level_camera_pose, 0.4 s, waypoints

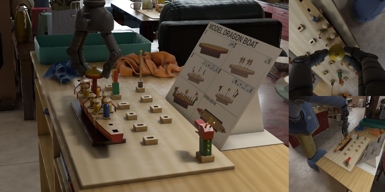R -132 352 1250, -1 100 0, -93 -1 36, 44, tips 0 -36 176, 15 30 178, -15 30 178. Camera 525, 1 32 95, 100 -2 0
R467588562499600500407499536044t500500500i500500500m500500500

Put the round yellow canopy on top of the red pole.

R467588563499600500407499536050t500497500i500503500m500503500
